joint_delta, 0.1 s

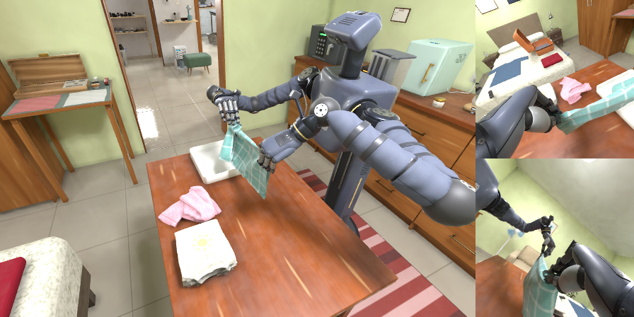R joints 50 33 -34 96 130 -68 -57, 473 -32 251, -14 77 -62, -11 61 78, 0, tips 15 39 124, 21 51 126, 2 47 126, -13 47 122, -28 48 109. L joints 95 78 -69 135 80 -78 76, 433 238 250, 6 -33 -94, -98 -18 0, 0, tips 13 -42 124, 22 -53 126, 3 -49 125, -12 -47 122, -28 -49 109. Torso joints 571. Base. Camera 635 767 679, -17 -78 -60, -98 21 0

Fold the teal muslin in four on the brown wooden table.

Rt505537481i497477489m503490493r500500500l500500500 L500500500500499500499500t507463480i497524489m501509495r500500500l500500500 B500500500
